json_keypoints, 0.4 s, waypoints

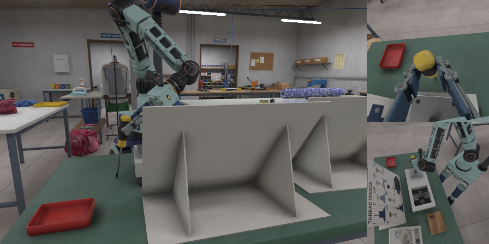R 344 -312 165, -21 -77 -60, -97 26 0, 32. Base. Camera 960 -654 318, -71 68 -20, 69 72 0
{"arm": {"points": [369.2, -218.7, 236.6, 369.5, -318.3, 164.8, 319.3, -305.0, 164.9]}, "base": [0.0, 0.0, 0.000]}

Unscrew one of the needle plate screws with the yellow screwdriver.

{"arm": {"points": [365.5, -229.9, 243.3, 353.1, -316.0, 160.0, 333.6, -310.9, 160.1]}, "base": [-0.1, 0.0, 0.000]}
